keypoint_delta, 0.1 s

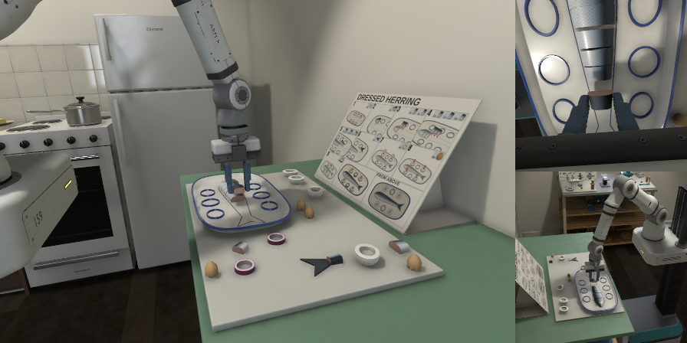R -59 261 733, 1 100 0, 96 -1 27, 32. Camera 327, -1 29 96, 100 4 0

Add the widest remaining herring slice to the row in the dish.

R500502500504499502495499500
